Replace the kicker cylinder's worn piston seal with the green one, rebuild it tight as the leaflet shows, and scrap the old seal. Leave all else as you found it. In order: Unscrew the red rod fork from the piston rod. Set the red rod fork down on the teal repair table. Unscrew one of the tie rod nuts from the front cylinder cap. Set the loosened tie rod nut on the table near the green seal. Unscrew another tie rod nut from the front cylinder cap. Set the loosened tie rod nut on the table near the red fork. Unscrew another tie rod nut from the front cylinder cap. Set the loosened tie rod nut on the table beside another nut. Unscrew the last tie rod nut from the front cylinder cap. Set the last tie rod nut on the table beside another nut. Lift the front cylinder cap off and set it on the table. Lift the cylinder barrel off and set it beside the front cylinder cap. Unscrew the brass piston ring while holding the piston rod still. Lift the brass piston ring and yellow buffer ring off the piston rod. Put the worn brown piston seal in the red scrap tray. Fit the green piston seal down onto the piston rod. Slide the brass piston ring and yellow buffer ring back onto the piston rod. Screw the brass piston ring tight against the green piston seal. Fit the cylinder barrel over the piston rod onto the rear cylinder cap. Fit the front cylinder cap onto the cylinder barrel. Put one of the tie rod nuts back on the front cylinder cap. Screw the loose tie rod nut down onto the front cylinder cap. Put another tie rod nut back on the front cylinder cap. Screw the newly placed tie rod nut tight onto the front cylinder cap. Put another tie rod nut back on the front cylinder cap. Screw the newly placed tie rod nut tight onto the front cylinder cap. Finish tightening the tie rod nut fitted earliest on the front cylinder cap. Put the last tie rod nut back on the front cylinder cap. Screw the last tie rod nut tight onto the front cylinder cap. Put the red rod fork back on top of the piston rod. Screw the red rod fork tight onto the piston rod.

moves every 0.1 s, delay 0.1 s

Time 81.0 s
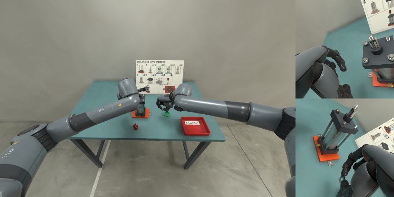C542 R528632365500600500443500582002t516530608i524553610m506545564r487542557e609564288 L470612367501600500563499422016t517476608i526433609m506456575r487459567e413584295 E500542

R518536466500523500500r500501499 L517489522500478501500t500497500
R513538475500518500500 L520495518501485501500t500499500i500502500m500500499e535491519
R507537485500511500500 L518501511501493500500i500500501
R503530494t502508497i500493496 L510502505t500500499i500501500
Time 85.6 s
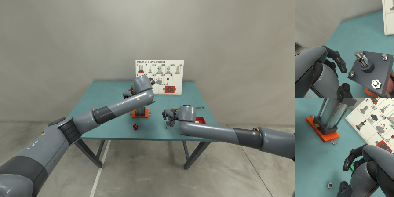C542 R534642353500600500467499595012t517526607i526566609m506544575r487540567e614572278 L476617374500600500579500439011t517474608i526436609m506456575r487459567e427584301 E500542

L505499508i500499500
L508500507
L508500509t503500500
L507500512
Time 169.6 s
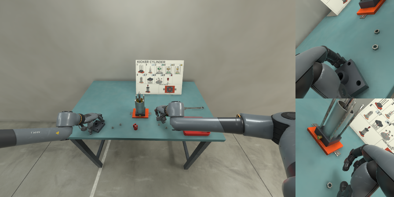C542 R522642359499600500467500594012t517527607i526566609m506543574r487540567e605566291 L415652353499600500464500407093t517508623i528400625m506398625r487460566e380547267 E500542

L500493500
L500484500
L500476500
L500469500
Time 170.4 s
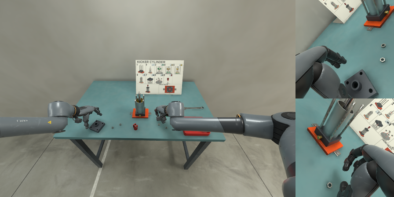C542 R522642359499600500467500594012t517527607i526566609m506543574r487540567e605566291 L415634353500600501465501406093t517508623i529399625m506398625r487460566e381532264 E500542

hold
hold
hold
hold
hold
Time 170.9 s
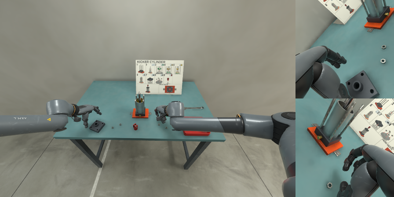C542 R522642359499600500467500594012t517527607i526566609m506543574r487540567e605566291 L415633353500600500465500406093t517508623i529399625m506398625r487460566e381532263 E500542

L508497505499499497500t500495501i500503500m500505500
L516493509499497494500i500503500e502500506
L526489514498495490500i500502499e502505509
L534487518497494487500t500498500i500498498
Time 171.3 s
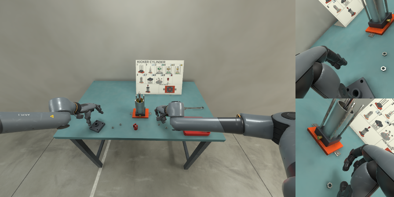C542 R522642359499600500467500594012t517527607i526566609m506543574r487540567e605566291 L422631356509600499469501405083t517504624i528406627m506403625r487460566e382533266 E500542

L543484523497493483500i500496498
L548482526497492481500i501495498
L551481527496491480500t500495501m500503500
L551481527496491480500t499500500i501493498m500501500
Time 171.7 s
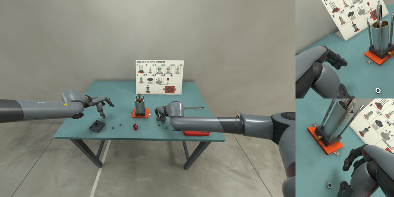C542 R522642359499600500467500594012t517527607i526566609m506543574r487540567e605566291 L443623367536593496481503402081t517502624i528406627m506403625r487460566e386534276 E500542

L552482526497492480500t500501500i500496498
L550482525497492480500i500497498m500499500
L543485523497492482500i500498498
L536487520498493485500
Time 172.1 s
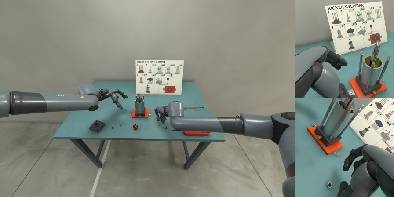C542 R522642359499600500467500594012t517527607i526566609m506543574r487540567e605566291 L466616378561579497493501400082t517503624i528405627m506404625r487460566e391541285 E500542

L527490514499495489500
L518493510499497493500t500498500i500497499m500501500
L508496505500498496500t500489501i500502501m500506500r500500498
Lt500500499i500501500m500499500r500500501
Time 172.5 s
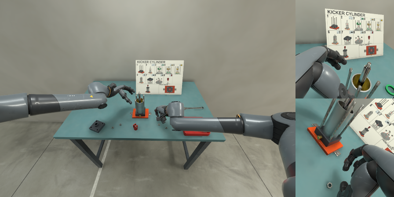C542 R522642359499600500467500594012t517527607i526566609m506543574r487540567e605566291 L475612382570571499498500400080t517500624i528402625m506405625r487460566e393548288 E500542

L499501500m500498500r500500501
hold
L501501500t500499500i500501500m500503500
L504505500t500496501i500501500m500501500
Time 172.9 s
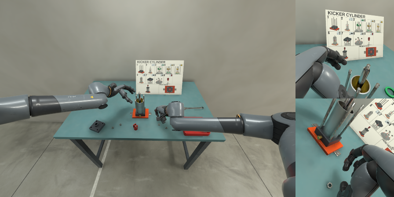C542 R522642359499600500467500594012t517527607i526566609m506543574r487540567e605566291 L475612383571571499499500400081t517502623i528404625m506404625r487460567e393549288 E500542

L509510500t500488501i500505501m500505500r500500498
L514514501t500499500i500503500m500502500r500501500
L516517501t500493500i500503500m500504500r500500499
L517518501t500505499m500499500r500500501
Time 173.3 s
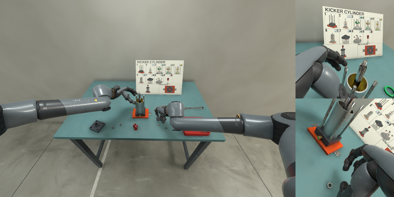C542 R522642359499600500467500594012t517527607i526566609m506543574r487540567e605566291 L480618383570571499499500400071t517495624i528408625m506408625r487460566e395557289 E500542

L517516500m500499500
L514513500m500499500
L510510499
L505505500
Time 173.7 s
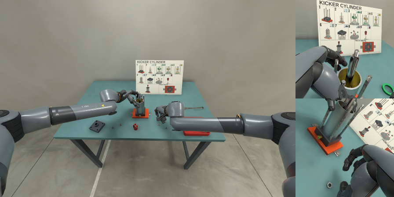C542 R522642359499600500467500594012t517527607i526566609m506543574r487540567e605566291 L486624383570571499499500400075t517499623i528408625m506407625r487460567e398566291 E500542

hold
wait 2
Lt500493501i500504500m500505500
hold
Lt500494500m500505500
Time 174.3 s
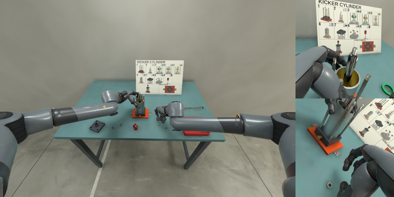C542 R522642359499600500467500594012t517527607i526566609m506543574r487540567e605566291 L486624383570571500499500400070t517496624i527410625m506410625r487460567e398566291 E500542

Lt500497500i500504500m500505500
Lt500497500m500505500
Lt500497500i500504500m500505500
Lt500497500i500504500m500505500
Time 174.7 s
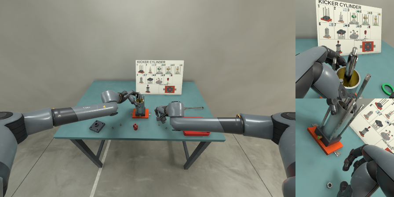C542 R522642359499600500467500594012t517527607i526566609m506543574r487540567e605566291 L486624383570571500499500400059t517491624i527415625m506416625r487460567e398566291 E500542

Lt500497500i500504500m500505500
Lt500496500i500500499m500505500
Li500498500m500500499
Lt500496500i500502500m500503499
Lt500487499i499508500m500507499r500500498
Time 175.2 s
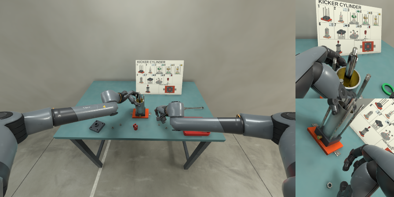C542 R522642359499600500467500594012t517527607i526566609m506543574r487540567e605566291 L486624383570571499499500400054t517488624i527417625m506419624r487460567e398566291 E500542

Lt501479497i499513499m500512498r500500497
Lt501477496m500513497
Lt502476495i499511498m500515496r500500497
Lr500500497
hold
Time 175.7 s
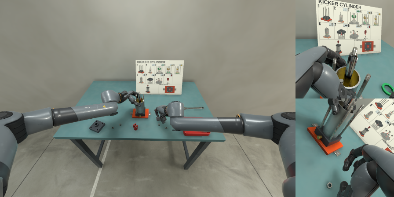C542 R522642359499600500467500594012t517527607i526566609m506543574r487540567e605566291 L486624383570571499499500400049t517486623i527421624m506421624r487460562e398566291 E500542

Li499511499m500514497r500500497
hold
L500497499e500494502
L500492499r500499498e499490502
L501486500e499489502
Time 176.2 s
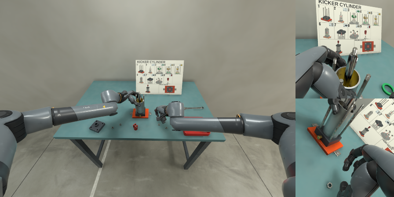C542 R522642359499600500467500594012t517527607i526566609m506543574r487540567e605566291 L486623383570571499499500400049t517486623i527421625m506421625r487460559e398564291 E500542

L501484500e498490500
L500485499t502476496r500499499
L499486499
L499489500
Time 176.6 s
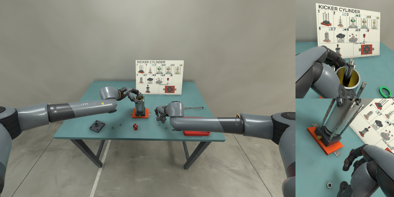C542 R522642359499600500467500594012t517527607i526566609m506543574r487540567e605566291 L486617383571571500499500400049t517486623i526421625m506421625r487458557e397560291 E500542

hold
hold
hold
L500490500
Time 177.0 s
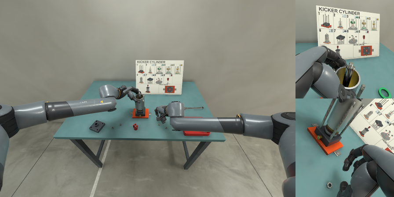C542 R522642359499600500467500594012t517527607i526566609m506543574r487540567e605566291 L486616383570571500499500400049t517486624i526421625m506421625r487458557e397559291 E500542

L500480500
L500468500
L500460500
L500456500
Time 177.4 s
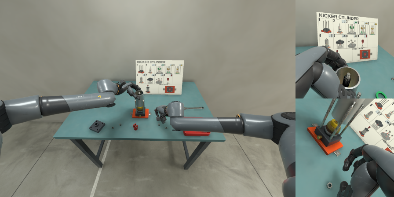C542 R522642359499600500467500594012t517527607i526566609m506543574r487540567e605566291 L486603383571571500499500400049t517486624i526421625m506421625r487458557e395550291 E500542

L500454500
L500453500
L499454500e500471494
L492458499
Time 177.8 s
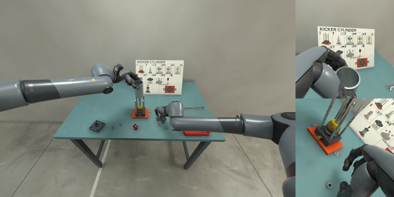C542 R522642359499600500467500594012t517527607i526566609m506543574r487540567e605566291 L486584383571571499499500400049t517486624i526421625m506421625r487458557e395538289 E500542

L481464497
L462480493500499500500
L445495489500497500500
L438510486499496500500
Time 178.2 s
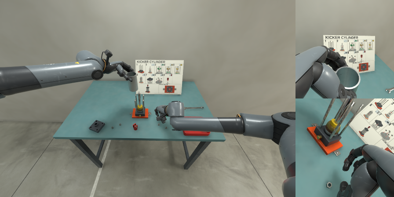C542 R522642359499600500467500594012t517527607i526566609m506543574r487540567e605566291 L471574380571571501501500400049t517486624i526421625m506421625r487458557e388533279 E500542

L440516484500494500500
L444524483500492500500
L447528482500491500500
L448532481499490500500
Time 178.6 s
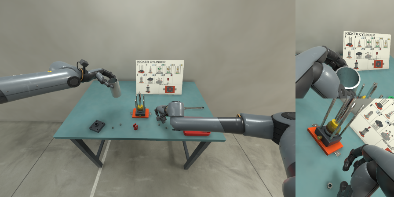C542 R522642359499600500467500594012t517527607i526566609m506543574r487540567e605566291 L446584373570571509512501401049t517486624i526421625m506421625r487458557e380534263 E500542

L449533480499489500500
L449533480500489500500
L452531481500490500500
L467522487500493500500
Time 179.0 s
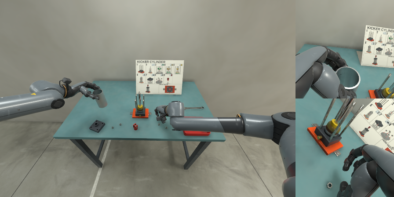C542 R523642359499600500467500594012t517527607i526566609m506543574r487540567e606566291 L424598366568571520528500404049t517486624i526421625m506421625r487458557e377534250 E500542

L482512493500496500500
L489507496500498500500
L490506496500498500500
L489506496500498500500
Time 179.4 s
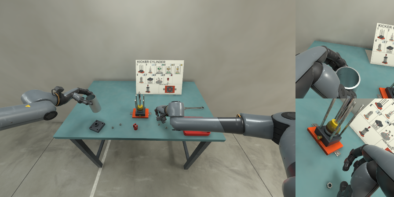C542 R522642359499600500467500594012t517527607i526566609m506543574r487540567e605566291 L417602363567571523532500405049t517486624i526421625m506421625r487458557e377534248 E500542

L489507495499497500500
L489507495
L490507496500498500500e498505495
L490506496500497500500e497509493
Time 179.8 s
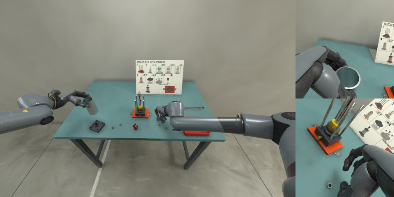C542 R522642359499600500467500594012t517527607i526566609m506543574r487540567e605566291 L413605362566571525535500406049t517486624i526421625m506421625r487458557e376535246 E500542

L489508495e498509495
L488507495500498500500e498508494
L489507495500497500500e498509493
L489507495500497500500e498508493
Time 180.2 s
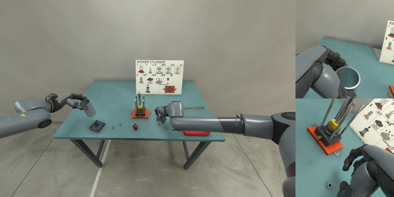C542 R522642359499600500467500594012t517527607i526566609m506543574r487540567e605566291 L408609360565571527539500408049t517486624i526421625m506421625r487458557e375538243 E500542

L489507495501498500500e498508494
L489507496501498500500t503475496r500499499e498508494
L488507496500497500500e499509495
L488507496500497500500e498507493
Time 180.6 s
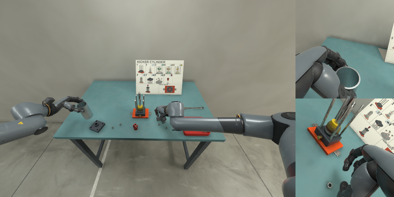C542 R522642359499600500467500594012t517527607i526566609m506543574r487540567e605566291 L403612358564571530543500410049t517486624i526421625m506421625r486457557e375542240 E500542

L487508494500497500500e498507493
L475516490500495500500e498516487
L460526485500492500500e498525483
L457530485500491500500e498528483
